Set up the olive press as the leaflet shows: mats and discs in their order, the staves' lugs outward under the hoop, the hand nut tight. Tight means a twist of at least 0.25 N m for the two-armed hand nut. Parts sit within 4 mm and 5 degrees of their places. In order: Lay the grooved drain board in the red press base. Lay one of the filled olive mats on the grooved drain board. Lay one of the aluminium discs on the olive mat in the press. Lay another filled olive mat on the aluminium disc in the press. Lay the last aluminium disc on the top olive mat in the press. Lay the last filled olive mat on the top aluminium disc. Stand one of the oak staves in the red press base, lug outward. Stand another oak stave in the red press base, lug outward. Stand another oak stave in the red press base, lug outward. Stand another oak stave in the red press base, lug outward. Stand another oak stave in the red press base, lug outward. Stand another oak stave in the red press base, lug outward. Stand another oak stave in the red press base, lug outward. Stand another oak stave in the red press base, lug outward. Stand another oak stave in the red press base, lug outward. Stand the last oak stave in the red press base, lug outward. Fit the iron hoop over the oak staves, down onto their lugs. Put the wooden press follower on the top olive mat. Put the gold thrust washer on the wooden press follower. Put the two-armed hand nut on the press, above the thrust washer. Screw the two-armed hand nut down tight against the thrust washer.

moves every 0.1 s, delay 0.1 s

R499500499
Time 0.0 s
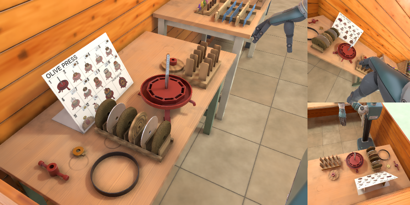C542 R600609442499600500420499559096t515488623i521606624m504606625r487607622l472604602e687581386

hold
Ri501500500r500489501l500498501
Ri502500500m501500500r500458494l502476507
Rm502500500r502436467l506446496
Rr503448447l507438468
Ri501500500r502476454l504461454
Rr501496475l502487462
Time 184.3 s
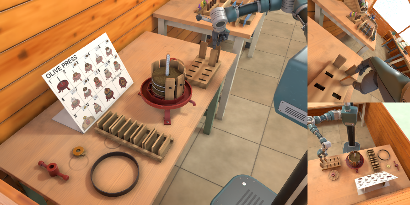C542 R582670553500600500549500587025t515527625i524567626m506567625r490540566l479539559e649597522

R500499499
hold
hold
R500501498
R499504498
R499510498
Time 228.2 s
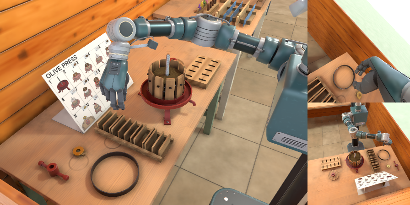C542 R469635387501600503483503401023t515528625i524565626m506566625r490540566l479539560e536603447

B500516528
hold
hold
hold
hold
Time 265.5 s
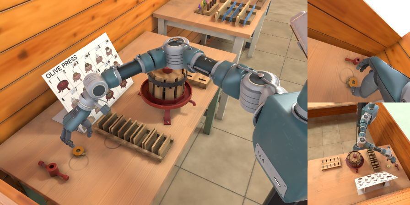C542 R426688400500600500422500437054t515512624i524581626m506581626r490540566l478539560e518624449

R487530508500490500500
R489526506500491500500
R492518504500494501500
R496511502500496501500
R499504501
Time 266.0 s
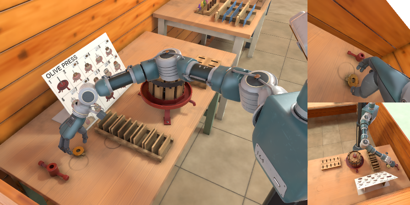C542 R421699403500600500430500428054t515512624i524581626m506581626r490540566l478539560e513631442

hold
hold
R501499499
hold
hold
R501499500
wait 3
R501502499
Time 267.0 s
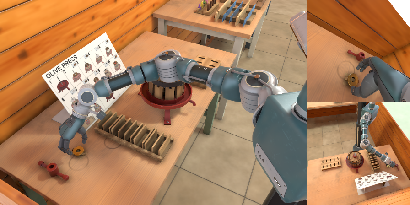C542 R420699403500600500430500428054t515512624i524581626m506581626r490540566l478539560e513632442

R501506500
R502513500e497504496
R502518499
R502518499
R502515499
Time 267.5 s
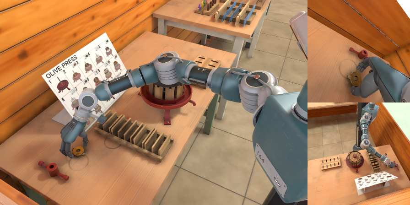C542 R421707403500600500430500428054t515512624i524581626m506581626r490540566l478539560e512634440

R501509499
R501504500m500501500
R502504500
Rt500501500
hold
Rm501502500
hold
R502503500
R502501500t500501500
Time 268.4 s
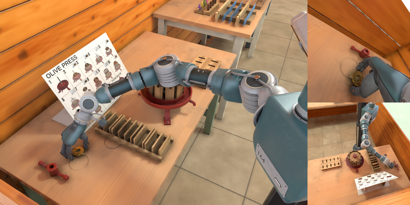C542 R420708403499600500430499428054t515512624i524581625m507582625r490540566l478539560e512635440

R503498500
R503495500
R503493500
R502493499m499499500
R502495499
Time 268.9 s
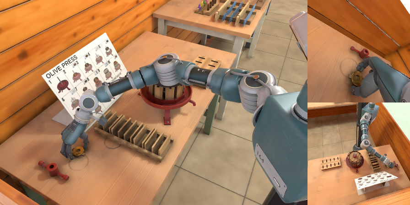C542 R421706403500600500430500428054t515513624i524582626m506582625r490540566l478539560e512634441

hold
hold
Rt500503500i500497500m500497500
Rt500508500i500492500m500492500
Rt500502500i500499500m500499500
Rt500506499i500497499m500498499r500500498l500500498
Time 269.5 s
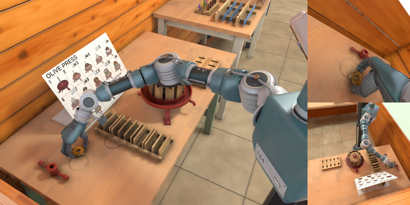C542 R421706404500600500430500428043t515518625i524576626m506576625r490540566l478539560e512634441

Rt500502500i500496500m500497500r500499500l501500500
Rt500504500
Rt500503500i500496500r500500501
Rt500502500i500500499m501500500
Rt500506499i500498499m500498499r500501498l500500498
Rt500507499r500500497
Rt500508499i500497500m500497499l501500497
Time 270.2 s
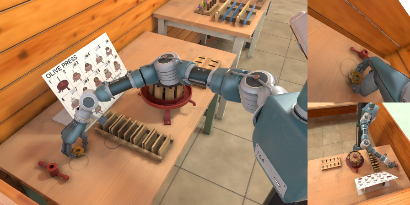C542 R421706403500600500430500428039t515520624i524573625m506575625r490540565l479539558e512634441

Rm500496499r500500497l501500497
Rr500500497
Rt501506499i499497500r500500497l500500498
Rr500500497l500500498
hold
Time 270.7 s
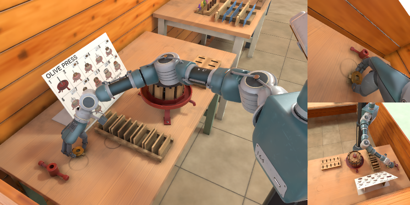C542 R421706403500600500430500428038t515521624i524573625m506575625r490540561l479539555e512634441

R502495499
R503491501r500501498l500501499
R507483505500501500500
R513476509500503500500t500505499l500501499
R521472516500504500500i500498500m500498500r500502500l500501500
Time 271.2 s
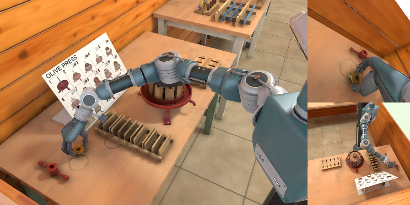C542 R423701405500600500430500429038t516520624i523573625m506575625r490541558l479540553e515631445

R527471520500505500500i500498500m500498500
R530471523500506500500t500503500i500498500m500498500r500501501
R531472524500506500500t499498501i501500500m500499501r500498508l501498507
R531473525500506499500t500500501i500499500r500498507l501498506
R531473525500506499500t499497501i500501500r500499503l500499502
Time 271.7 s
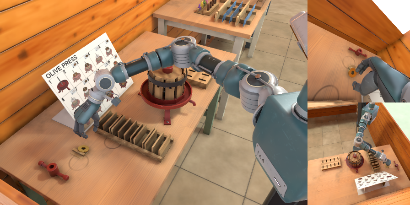C542 R437687416499600500423499436030t515525624i524570625m506571625r491540562l479539556e533622459

R531473525500506500500r500500502l500500502
R532473525500506500500l500500501
R532474525500506499500t500499500
R532474525500506499500
R532475525500506500500
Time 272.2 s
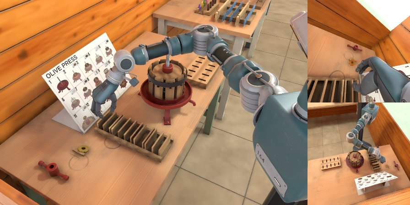C542 R453673430500600500416500446033t515523625i523571625m506571626r491540566l479539559e553615466

R532475526500506500500e539491508
R533475527500506500500e538494505
R535475528500507499500e539495503
R536474529500507499500e540494501
R536473529500507500500e540496499
